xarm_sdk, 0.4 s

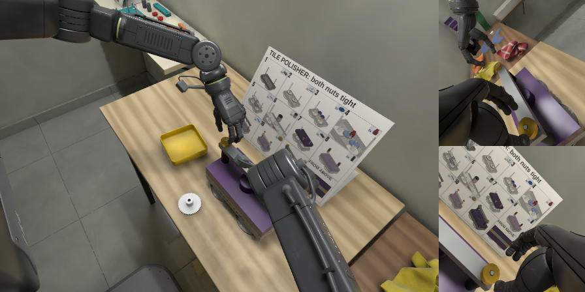R 502 -105 210, 0 1 -100, 100 9 0, 36, tips 13 16 104, 19 64 105, 5 66 105, -8 34 55, -18 33 50. L 504 112 198, 0 0 -100, 0 100 0, 36, tips 13 -16 104, 19 -64 105, 5 -66 105, -9 -33 55, -18 -32 50. Base. Camera 213 -239 724, 38 49 -79, 80 -60 0
right.set_servo_cartesian([502.3, -105.2, 210.3, -179.8, -0.5, 94.9])
right.set_gripper_position(383)
right.move_thumb(12.9, 16.2, 104.2)
right.move_index(19.4, 64.2, 105.2)
right.move_middle(5.3, 66.0, 105.0)
right.move_ring(-8.4, 33.7, 55.0)
right.move_little(-17.9, 32.5, 49.6)
left.set_servo_cartesian([503.7, 111.9, 197.9, 179.8, -0.1, -179.8])
left.set_gripper_position(379)
left.move_thumb(12.9, -16.3, 104.2)
left.move_index(19.4, -64.1, 105.2)
left.move_middle(5.3, -65.8, 105.0)
left.move_ring(-8.7, -33.5, 54.9)
left.move_little(-17.8, -32.4, 50.2)
base.move(0.0, 0.0, 0.0)

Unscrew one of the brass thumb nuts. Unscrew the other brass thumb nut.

right.set_servo_cartesian([501.7, -100.5, 198.1, -180.1, -0.2, 79.9])
right.set_gripper_position(438)
right.move_thumb(12.7, 11.9, 104.6)
right.move_index(19.6, 66.0, 105.2)
right.move_middle(5.3, 67.4, 105.4)
right.move_ring(-8.4, 34.5, 55.5)
right.move_little(-17.8, 33.5, 50.3)
left.set_servo_cartesian([503.6, 112.2, 197.6, 179.7, 0.0, -180.1])
left.set_gripper_position(436)
left.move_thumb(12.8, -11.8, 104.6)
left.move_index(19.6, -66.0, 105.2)
left.move_middle(5.3, -67.1, 105.3)
left.move_ring(-8.7, -34.3, 55.4)
left.move_little(-17.7, -32.3, 49.6)
base.move(-0.2, 0.0, 0.0)
